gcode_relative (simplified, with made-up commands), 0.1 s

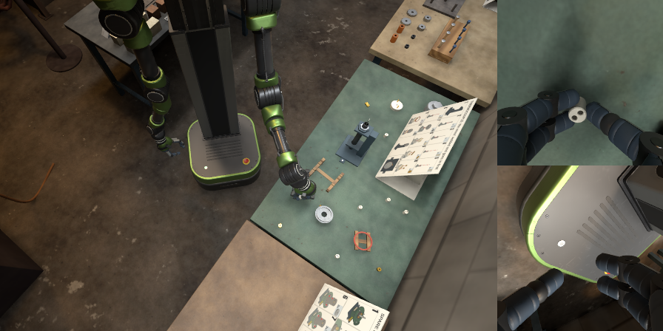R 100 -253 465, -4 54 -84, -72 57 40, 29, tips 0 -24 145, 12 23 147, -12 23 146. L 595 325 764, 0 0 -100, 43 90 0, 6, tips 0 13 145, 12 -9 147, -12 -11 147. Base. Camera 959 50 2042, -40 5 -92, 16 99 -2

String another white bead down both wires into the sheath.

T1 G91 G1 X0.0 Y0.0 Z0.0 A0.0 B0.0 C0.0 S28.9
T2 G91 G1 X-4.5 Y6.9 Z13.7 A0.0 B0.0 C0.5 S0.0
